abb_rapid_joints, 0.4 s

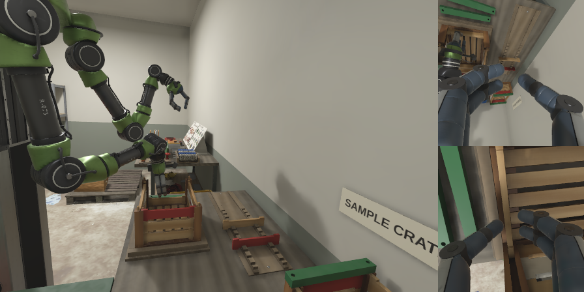R joints -44 2 100 20 -75 130, 399 96 93, 14 -12 -98, 0 -99 12, 18, tips 0 -18 146, 12 17 147, -12 17 147. L joints 35 25 136 42 -106 -162, 500 336 471, 32 -43 -85, 95 22 24, 18, tips 0 18 145, 12 -17 146, -12 -17 146. Torso joints 739. Base. Camera 393 -850 490, 26 95 -18, 97 -25 6
T_ROB_R: MoveAbsJ [-43.5,2.1,100.5,19.6,-74.6,129.8], vmax, fine, tool0;
T_ROB_R: g_MoveTo 18.4;
T_ROB_R: Set_thumb [0.0,-18.3,145.9];
T_ROB_R: Set_index [11.5,17.1,146.6];
T_ROB_R: Set_middle [-11.5,17.4,146.7];
T_ROB_L: MoveAbsJ [34.8,25.0,135.9,41.7,-105.7,-161.7], vmax, fine, tool0;
T_ROB_L: g_MoveTo 17.9;
T_ROB_L: Set_thumb [0.0,18.0,145.4];
T_ROB_L: Set_index [11.5,-16.8,146.4];
T_ROB_L: Set_middle [-11.5,-17.2,146.4];
Set_torso [738.6];
Set_base [0.0,0.0,0.0];

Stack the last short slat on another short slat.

T_ROB_R: MoveAbsJ [-33.4,7.6,105.1,24.2,-87.5,124.2], vmax, fine, tool0;
T_ROB_R: Set_thumb [0.0,-18.2,145.9];
T_ROB_R: Set_index [11.5,17.0,146.6];
T_ROB_R: Set_middle [-11.5,16.7,146.7];
T_ROB_L: g_MoveTo 18.1;
T_ROB_L: Set_thumb [0.0,17.5,145.4];
T_ROB_L: Set_index [11.5,-16.5,146.4];
T_ROB_L: Set_middle [-11.5,-17.0,146.4];
Set_base [0.1,0.0,0.0];
